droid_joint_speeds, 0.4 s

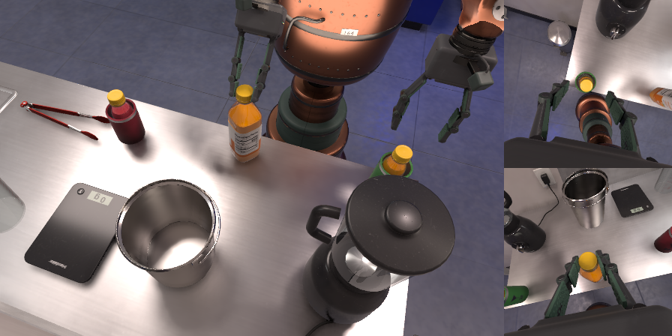R joints 91 63 -61 127 -112 91 -96, 521 -125 236, 64 0 -76, 0 -100 0, 39. L joints 85 80 -56 129 102 -93 70, 505 255 247, 18 0 -98, 0 -100 0, 85. Torso joints 428. Camera 1051 61 807, -50 -15 -85, -32 95 2

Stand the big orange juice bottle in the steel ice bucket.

[0.11, 0.03, 0.08, -0.07, 0.15, 0.05, -0.09, 0.82, 0.00, 0.01, 0.00, 0.01, 0.00, 0.00, 0.00, 0.38, 0.000]
